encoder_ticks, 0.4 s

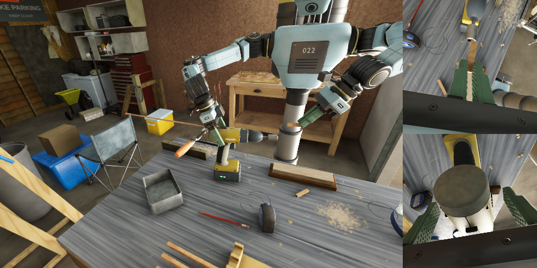R joints 68 54 -71 84 101 -82 -71, 487 -279 202, -5 42 -91, -99 -13 0, 92. L joints 109 27 -121 103 -57 28 -29, 450 -15 270, 8 -64 -77, -99 -13 0, 9. Torso joints 566. Camera 1090 -116 568, -80 -33 -50, -35 94 -6
2826,2658,1245,3003,3196,1119,1240,92,3292,2351,668,3220,1402,2362,1722,9,566

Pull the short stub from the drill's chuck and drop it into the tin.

2901,2669,1243,3016,3247,1070,1269,92,3290,2353,670,3218,1403,2363,1719,0,566
